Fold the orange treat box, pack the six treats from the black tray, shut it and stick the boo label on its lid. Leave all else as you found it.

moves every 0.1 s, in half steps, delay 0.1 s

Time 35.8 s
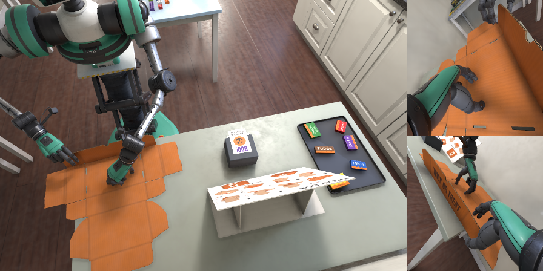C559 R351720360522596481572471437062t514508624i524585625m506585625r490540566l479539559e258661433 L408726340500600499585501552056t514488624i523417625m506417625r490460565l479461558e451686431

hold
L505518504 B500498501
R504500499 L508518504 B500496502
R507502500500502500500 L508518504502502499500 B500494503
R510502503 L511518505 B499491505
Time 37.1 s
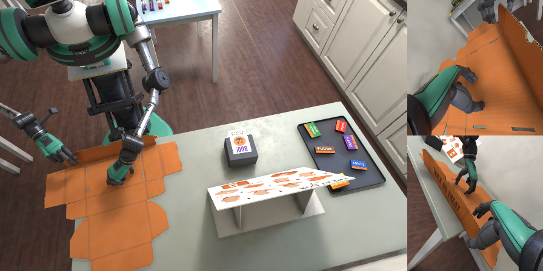C559 R351720360522596481573471438062t514508624i524585625m506585625r490540566l479539559e251667426 L408726340500600499585501553056t514489624i523418625m506417625r490460565l479461558e444685433

R508500501 L511518505 B500493503
R506502501 L508518504504502499500 B500496502
hold
L503518505502500499500
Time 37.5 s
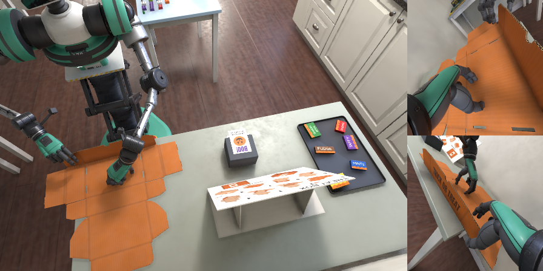C559 R350720360522596480573471438062t514508624i524585625m506585625r490540566l479539559e249669425 L408726340500600499585500553056t514489624i523418625m506417625r490460565l479461558e442684433

hold
hold
L502508499
L503516500
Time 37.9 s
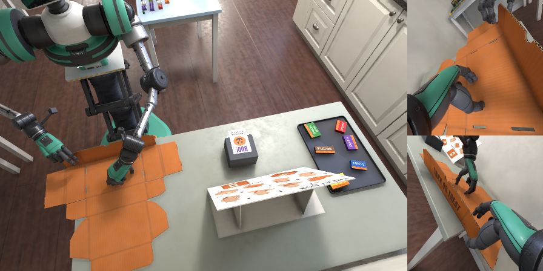C559 R351720360522596480573471438062t514508624i524585625m506585625r490540566l479539559e249669425 L408726340500600499585501553056t514488624i523417625m506416625r490460565l479461558e442685433

L504516502
hold
L504516502503500500500t500501500
hold
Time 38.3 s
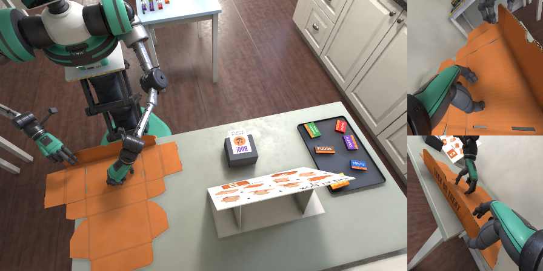C559 R351720360522596480573471438062t514508624i524585625m506585625r490540566l479539559e249669425 L408726340500600499585501553057t515489624i523417625m506416625r490460565l479461558e442684433

hold
R512496472502480503500
R523488442505462507500
R538484429505452507500
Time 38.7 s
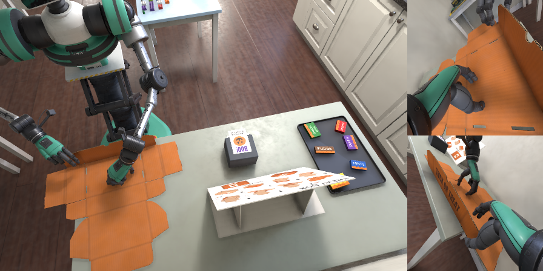C559 R353719355522596485581473448063t515508624i524585625m506585625r490540566l479539559e253668418 L408726340499600499585501553057t515489624i523417625m506416625r490460565l479461558e442684433

R556488433504446509500
R576488455504446512500
R589490483502448513500t500502500
R590496512502454516500t500503500
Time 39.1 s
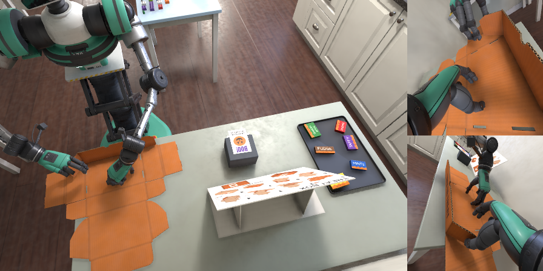C559 R365717346519598496596481479064t515506624i524585625m506585625r490540566l479539559e266672405 L408726340499600500585501553057t515489624i523418625m506417625r490460565l479461558e442684433

R584500536501462519500
R569506552500472520500t500504501
R550514563500478517500
R531518564499484513500
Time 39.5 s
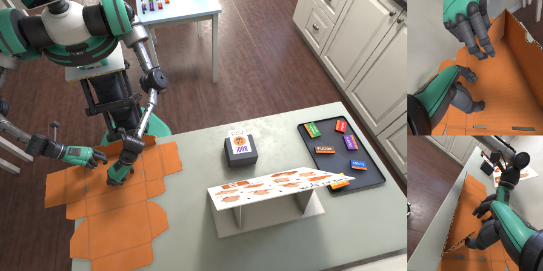C559 R382718357505600500600495507062t514508625i524585625m506585625r490540566l479539559e285674395 L408726340499600500585501553057t515489624i523417625m506416625r490460565l479461558e442684433

R516518557499490508500
R508514539501494504500t501502500
R503508515
hold
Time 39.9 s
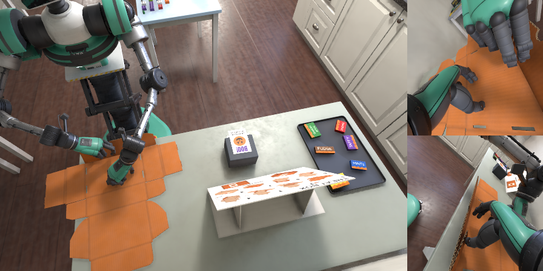C559 R384720366500600500599500513061t514510625i524585625m506585625r490540566l479539559e286675395 L408726340499600500585501553057t515489624i523417625m506416625r490460565l479461558e442684433

Rt502500499
hold
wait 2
Rt502500500
R495492476500504497500t502499501
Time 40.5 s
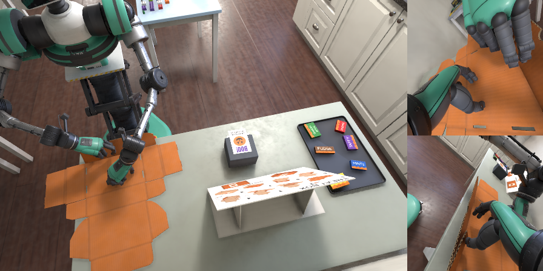C559 R384721366500600500599500513061t514509624i524585625m506585625r490540566l479539559e286675395 L408726340499600500585501553057t515489624i523417625m506416625r490460565l479461558e442684433

R485480442500510493500
R466470428500514490500 L502502499502496499500t500503501i501497501m500498501
R447468437502518486500 L498480494502490499500t500510501i500492501m500491501l500500501
R431460451502518482500t499501500i500499500m500499500 L490470497500490500500t500516500i500484501m500485501r500500501
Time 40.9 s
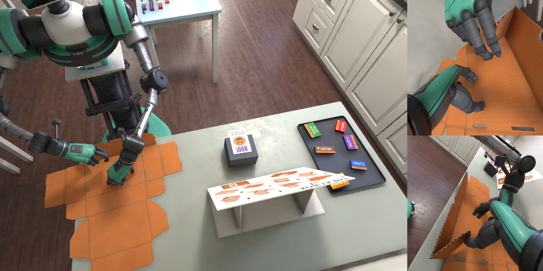C559 R378715353508600501600492503062t516508625i524585625m506585625r490540566l479539559e282673396 L408725340500600501583500556064t515493625i524414626m506413626r490460565l479461559e442684433

R420450467498514477500t499509499i500495500m500496499r500501499l500500499 L481478511t500515499i500488500m500485500
R414456456497510475500t499501500i500497500m500497500r500501500l500500501 L476494522i500491499
R415474426500504476500t500505500i500496500m500496500l501500500 L475498523i500496499
R423492403499504474500t500512499i500493500m500492500r500500498l501501498 L475502520
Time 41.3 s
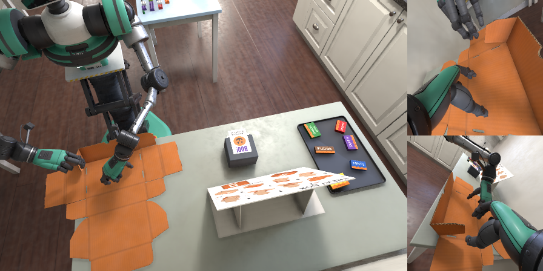C559 R360706341526597499597474495055t515512625i524582625m506582625r490541566l479539559e271672401 L403722343500600500582500557093t515508624i524400625m506399626r490460566l479461559e442687435

R436502396497508472500t500502500i500499500m500499500r500499500l501500500 L477502519
R460518396495518472500t500498500l500500501e536514484 L477502519
R490536394493530470500 L476500522
R511550391492540469500i500501500r500500501 L476500522
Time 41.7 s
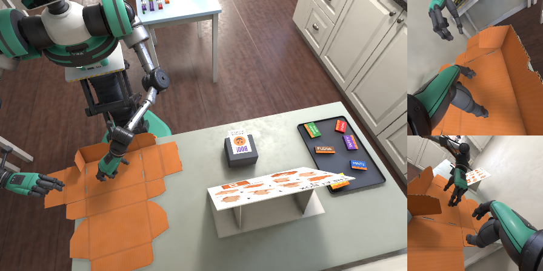C559 R353709317546588491587453484051t515515625i524580625m506580625r490540566l479539559e279675399 L398722347500600500582500557094t515508624i524399625m506399626r490460566l479461559e442689438

R523556390490544468500 L478502521
R519546420492534479500t500499500 L485510513
R512522465497516492500 L495524506
L498530501
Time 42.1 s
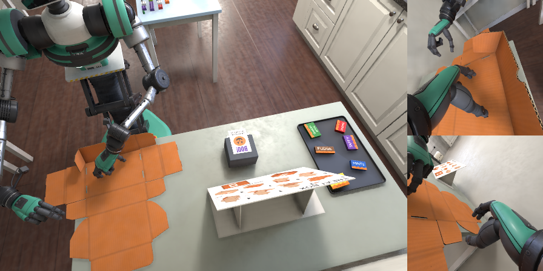C559 R356718300557579476572439468052t515514625i524580625m506581625r490540566l479539560e293680396 L395725350500600500582500557094t515508624i524399625m506399626r490460566l479461559e442691440

R501498502498502501500 L498530501
L500526503
hold
R500504497500500500500
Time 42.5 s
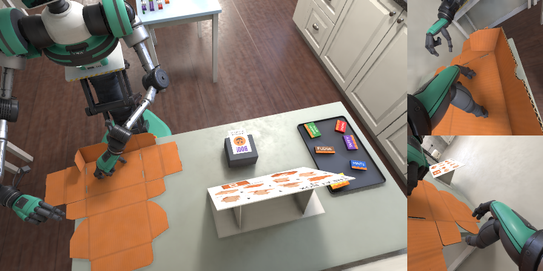C559 R356717301556579475572439468052t515514625i524580625m506581625r490540566l479539560e293680396 L395727350498600498582503557093t514508624i524399625m506400624r490460566l479461559e441692441

Lm501498501
R500502497 Lm500497501
R500518497
R502542496 Lm500496502
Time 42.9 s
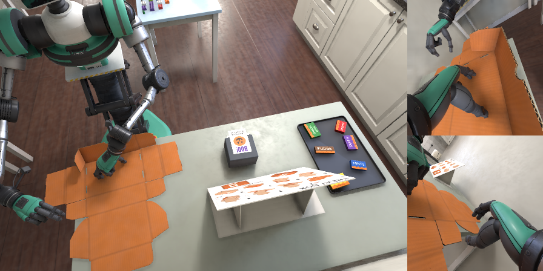C559 R356719301556579475572439468052t515514625i524580625m506581625r490540566l479539560e294680396 L395727350498600498582503557094t515508624i524399625m506400624r490460566l479461559e441692441

R502560496
R502562496 Lt501499501
R513546501 Lm501495502
R528522505
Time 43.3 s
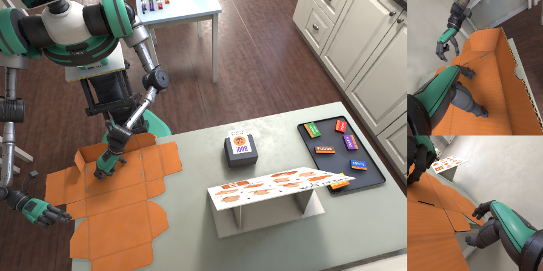C559 R357730301557579475572438468052t515513625i524580625m506581625r490540566l479539560e301679394 L395727350498600497582503557093t515508624i524399625m506400625r490460566l479461559e442692441

R536506506 Lm500494501
R539502506 Lm500494501
R528502505 Lm500494501
R513500501
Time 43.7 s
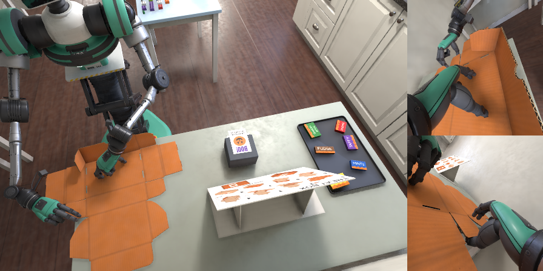C559 R365731303556579475572438468053t515512624i524580625m506581625r490540566l479539560e303682396 L395726350498600497582503557093t515508624i524399625m506400626r490460566l479461559e442692441

R503488498t501504500i500498500m500499500 Lm500493500
R503466500498500501500t501513498i500494499m500494499r500501498l500500498e464504508
R507450507495498506500t502520497i499490499m500491498r500500497l501500497 Lm500492500
R514442512491496509500t502526494i499488498m500488497r500500497
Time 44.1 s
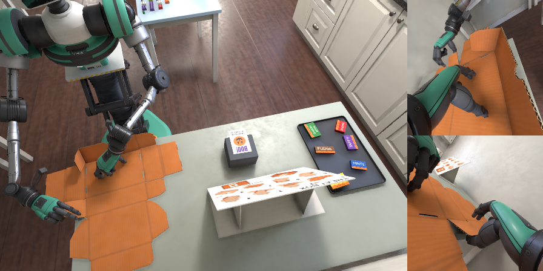C559 R366724304555580474574440470037t515523623i523575625m506575624r490540565l479539558e297683397 L395726350498600497582503557093t515508624i524399625m506400625r490460566l479461559e442692441

R532444517490492510500t501514497i499494499m500494499r500500497l501501497
R550452521487488512500t501511497i500496499m500496499r500500497
R565470522486488515500t500500501i500501501m500501501r500500497l500500498 Lm500492500
R571496523488492514500t501504499i500499500m500499500r500500497l500500498
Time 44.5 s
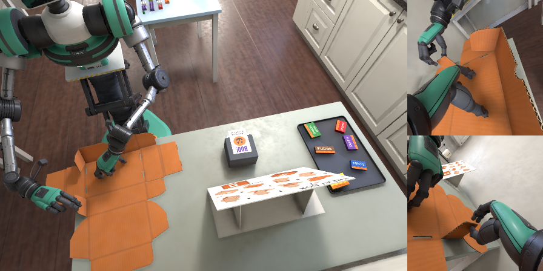C559 R374715308550581470580443480016t516537620i523568624m506568622r490540561l479540555e293682398 L395726350498600497582503558093t515507624i524399625m506400625r490460566l479461559e442692441

R571518520489498513500t500497501i500502501m500502501l500500498 Lm500491500
R564534518490502510500t500503500i500494499m500494500r500501497l500501498e523506498
R551542513492502506500t500503500i500493500m500494500r500501499e524510503
R532546507494500502500t501506499i500493499m500493499r500502499e526516506 Lt501500500
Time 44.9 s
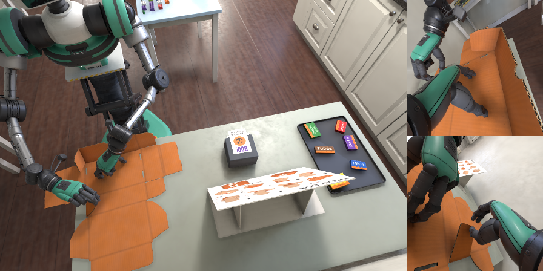C559 R389720313543583464585450486012t516538621i523564624m506565623r490541558l479541553e298683397 L395727350498600498582503557093t515507624i524399625m506399625r490460566l479461559e442692441

R517536503t501507498i500494499m500494499
R506516498t499487504i501505501m500503502r500499508l500498507 Lm500491501
Rt499482505i501506502
Rt499479505
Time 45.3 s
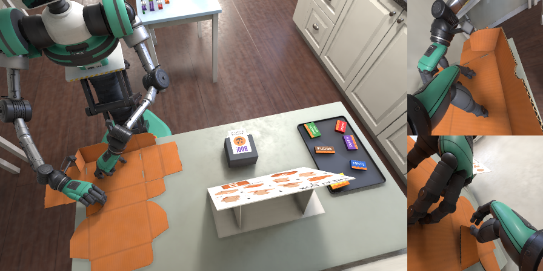C559 R391724314543582463585449487012t515536622i523563624m506563624r491540562l479539556e301684398 L395726350498600498582503557093t515507624i524399625m506399625r490460566l479461559e442692441

Rt500486502 Lt501501500m500490500
Rt500492501
hold
Rt500496501 L498524501
hold
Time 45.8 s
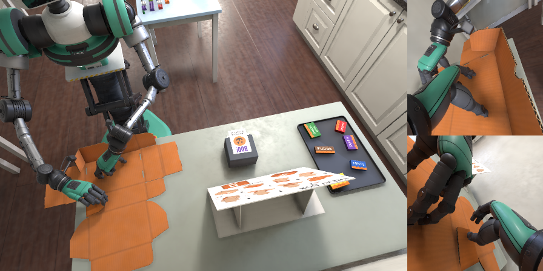C559 R391724314543582463585449487028t514524625i524566625m506566625r490540566l478539559e301684398 L395726350498600497582503558093t515507625i524399625m506399626r490460566l479461559e442692441

Rt501498500
Rt501498500 L498524501507500495500
Rt501499500 Lt501502499m500489499
R488490494497494507500t501499500
R471466491496482518500t501500500
R459454487493474532500 Lt501501500
R451464486493470542500t500502500 Lm500496500
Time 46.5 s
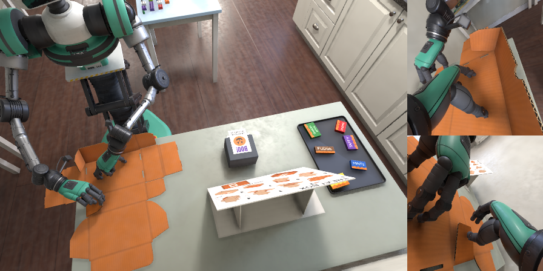C559 R387719313539585464590457496028t515524625i524566625m506566625r490540566l478539560e298678394 L395727350498600498582503558096t515509624i524399625m506394625r490460566l479461559e442692441

R451482483493472542500t500504499i500499500
R457498481497478537500t500511497i499496499m500497499r500500499l501500499 Lm500498500
R472504488499486526500t500504500i500498500m500498501r499500500l501500500 Lm500499501
R488502494t500508498i500497499m500497499r500500499l500500499 Lt501500500
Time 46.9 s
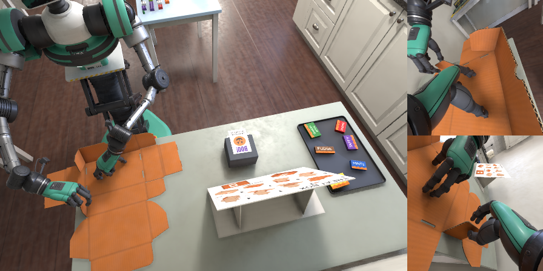C559 R377716310520591465598484515019t515530623i523564625m506565624r490540566l479539559e299669389 L395727350498600498582503558096t515509624i524399625m506394624r490460566l479461559e441692441

Rt501515495i499492498m500493497r500500497l500501498 Lm500500501
R500502497t500498500i500501500m500501500r500500501l500500501 Lm500501501
Rt499493502 Lt502499500m500502501
Rr500500502 Lm500503502
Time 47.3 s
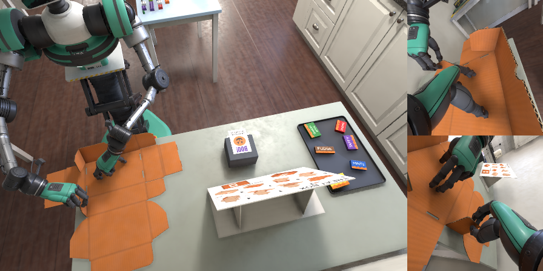C559 R376716310518592465598487516010t516537622i523561624m506562624r490540565l479539559e299669389 L395727350498600498582503558096t515509624i524399625m506394624r490460566l479461559e441692441

Lm500503502
Lt502498501m500504502
L502522503t501497501m500505502
R499502498t500504500i500498500m500497500 Lt501496501m500506502
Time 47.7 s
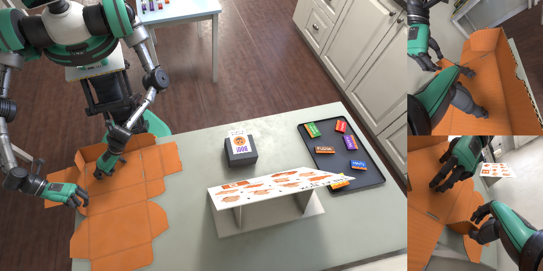C559 R376716310518592465598487516020t515529624i523564625m506565625r490540566l479539560e299669389 L395727350498600498582503558096t515509624i524399625m506395625r490460566l479461559e441692441

R496502498t500505500i500497500m500496500
R492504499m500496500 Lm500507502
R490504500t500504500i500496500m500496500 Lt502495501m500508502
R490504500t500504500m500496500
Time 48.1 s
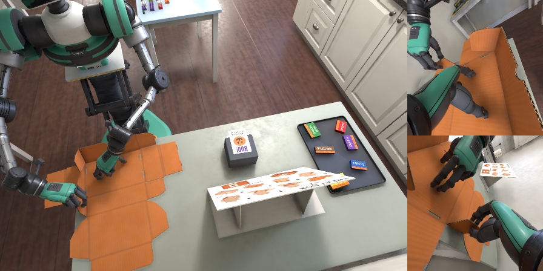C559 R374717310518592465598487516013t515534624i524562625m506561625r490540566l479539560e299669389 L395727350498600498582503558096t515509624i524399625m506395625r490460566l479461559e441692441

R493502500t500504500i500496500m500496500 Lm500509502
R494502499t500504500i500496500m500496500 Lm500510502
R496504498t500504500i500496500m500496500 Lm500511502
R497500502t500504500i500496500m500495500 Lm500511502
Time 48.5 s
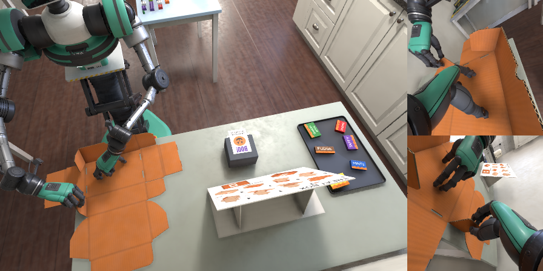C559 R373717310519592465598487516004t515538624i524557625m506556625r490540566l479539560e297670389 L395727350498600498582503557096t515509623i524399625m506395625r490460566l479461559e441692441

R497486512497498500500t500499500i500496500m501500500 Lt501494501m500512503
R495476523492498499500i500496500m500501499 Lm500513503
R492478533492498499500t501506499i500500499m500497499
R489490540494498499500t503522492i498494496m499489495r500501498l500501498e447502518 Lm500513502
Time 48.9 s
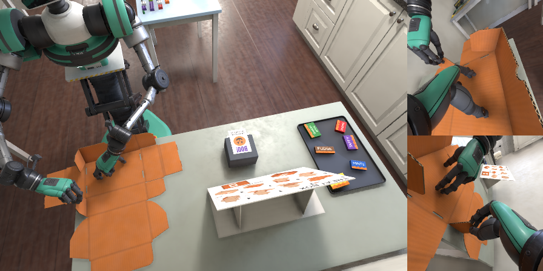C559 R372713314519590461598487518002t514537625i524553625m506556625r490540566l479539560e292670391 L394727350498600497582503557095t515508623i524399625m506396625r490460566l479461559e441692441

R490500541t505535483i497487493m499483491r500500497l501500497e451500520 Lm500513502
R490508544500498500500t506538478i495481491m498482489r500500497l501500497 Lm500514502
R489518543503498500500t507532480i496485493r500500497l501500497
R491518536506498501500t505527483r500500497
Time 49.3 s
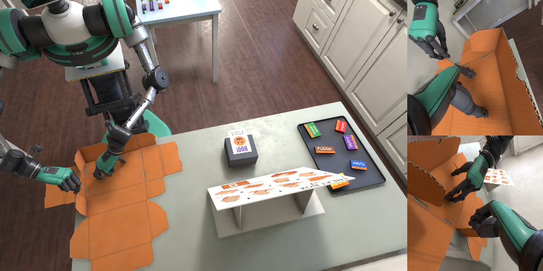C559 R369713325520589460597487519000t516552620i525548623m506550623r490540563l479539557e279671396 L394727350498600497582503557095t515508623i524399625m506397625r490460566l479461559e441692441

R493522535510498503500i494490495m499485491r500500497l500500498 Lm500515501
R492528533512498503500t503519487m499491494r500500497l500500498
R493532532515498504500t503518488i496490495m499493497l500501498
R494532529516498506500i499488494m500496499r500501497l500501498 Lm500515501
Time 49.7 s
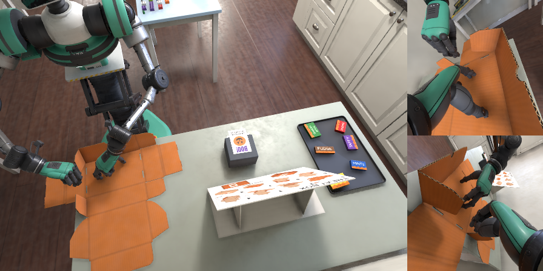C559 R367719333518593467597488519000t514558617i522547622m505540617r490540559l479540554e276673398 L394727350498600497582503557095t515508623i524399625m506397625r490460566l479461559e441692441

R496520515511500505500t506517489i498489495m499497499l500501498 Lm500515501
R500506503t502510494i498494498m499499499r500501497l500501498 Lm500516501
Rt504503498i502496500m499505502l500501498
Rt503495502i503502502m499509504r499501497l500501498
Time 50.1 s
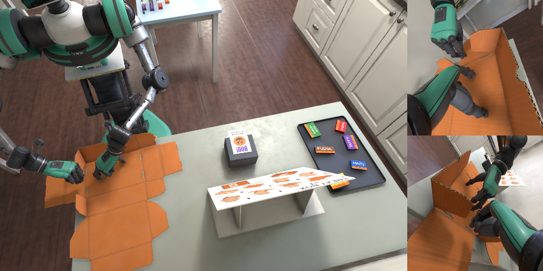C559 R366721335516594471598489519000t514560617i524547623m505541618r491541556l478541551e276673399 L394727350498600497582503557094t515508623i524399625m506398625r490460566l479461559e441692441

R500490497t502490505i501502501m500509504 Lt500495501
R502454499t501483506i501507501m500513504r500499502l500499501
R503428493t500471507i503515502m499520505r500499504l501498506
R506434474499500498500t499469507i502521503m499522505r500499508l501498508 Lm501515502
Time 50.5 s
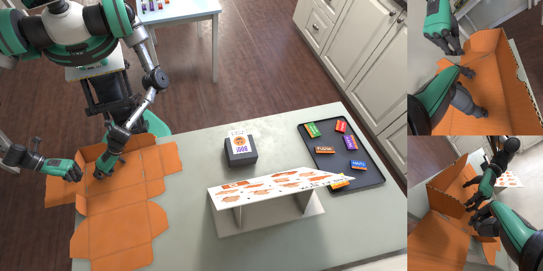C559 R366712335516594471598489519000t516556617i525551624m504548618r490540557l478540552e275670397 L394727350498600498582503557094t515508623i524399625m506399625r490460566l479461559e441692441

R511456453496502498500t498466507i502516503m499522506l500499505
R514482431493504497500i500510501m501512502l500500502e541488471
R518502418493504497500i499503499m502505501r500500502l500500502
R518516428493502497500t500498500r500500502
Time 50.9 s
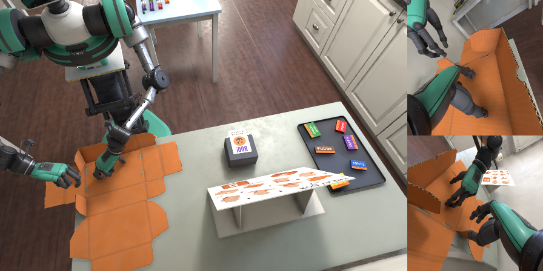C559 R369707321518593468598487517031t514523624i526569626m505570624r490540563l478539558e284668392 L394727350498600497582503558093t515508623i524399625m506399625r490460566l479461559e441692441

R514526448496502498500i499501500r500500502
R510536466497502500500i499500500r500500502
R508542477i499500500 Lm500514501
R509544481t501501500
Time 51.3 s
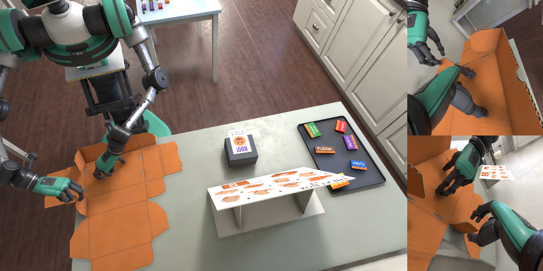C559 R371713313518592466598487517032t514523624i525570626m506570625r490540565l478539559e291669390 L394726349498600497582503558093t515507623i524399625m507399625r490460566l479461559e441692441

R508540484i499500500m501499501
R506524491 Lm500513501
Rt500501500 Lm500513502
hold
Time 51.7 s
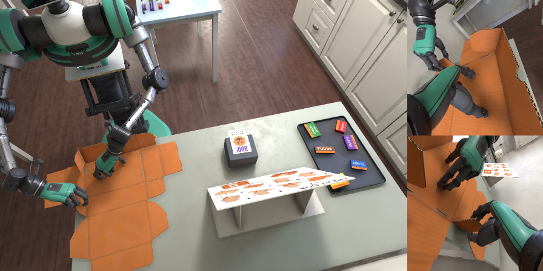C559 R372719311518592466598487517031t515524624i524570626m507570626r490540566l478539559e297671390 L394726350498600497582503558093t515507623i524399625m506399625r490460566l479461559e441692441

hold
Rt500503501i500494500m500496500 Lt500496501
Rt500504501i500493500m500494500
Rt500505500i500493500 Lm500513501
Rt500506500i500493500m500494500
